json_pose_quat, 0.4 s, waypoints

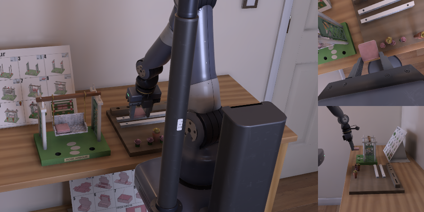R 400 75 172, 28 0 -96, 1 -100 1, 49. Base. Camera -956 584 1021, 80 -34 -49, -35 -93 8
{"arm": {"position": [0.400, 0.075, 0.172], "rotation": [0.003, 0.990, 0.006, 0.143], "gripper": 0.049}, "base": [0.000, 0.000, 0.000]}

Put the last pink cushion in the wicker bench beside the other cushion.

{"arm": {"position": [0.402, 0.207, 0.215], "rotation": [-0.001, 0.990, 0.006, 0.142], "gripper": 0.046}}
